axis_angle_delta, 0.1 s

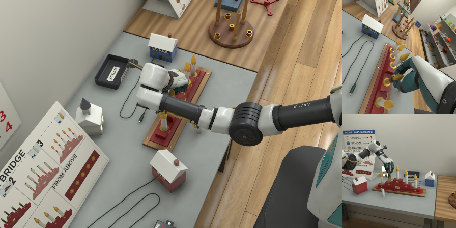R 563 -275 160, 0 0 -100, -22 -97 0, 15, tips 15 31 125, 24 60 125, 7 62 126, -10 40 63, -21 39 57. Base. Camera 205 518 1236, 24 -53 -81, -91 -41 0

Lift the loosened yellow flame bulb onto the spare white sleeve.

position: -0.1 0.0 0.1; rotation: 0.00 0.00 1.00 27.0; gripper: 0.0; thumb: 0.1 1.0 -0.3; index: -0.1 -0.5 -0.2; middle: -0.1 -0.6 -0.2; ring: 0.0 0.0 -0.3; little: 0.1 0.1 -0.2
base: 0.0 0.0 0.0
